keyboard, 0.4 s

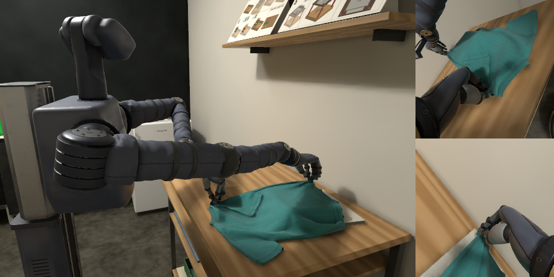R 400 421 979, 44 89 10, 70 -41 59, 0, tips 15 44 124, 22 50 125, 5 51 126, -13 47 121, -28 49 109. L 22 474 892, 4 100 1, -98 4 21, 0, tips 12 -44 124, 21 -51 126, 4 -48 124, -12 -47 122, -28 -49 109. Base. Camera 1300, 0 26 97, 100 1 0

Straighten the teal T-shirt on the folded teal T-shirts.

R> r2 j1 thumb -2 -15 10 index 2 11 6 middle 0 9 3 ring 0 6 1 little -1 5 1 L> r1 thumb -2 16 11 index 1 -12 6 middle -1 -8 2 ring -1 -7 0 little -2 -5 1
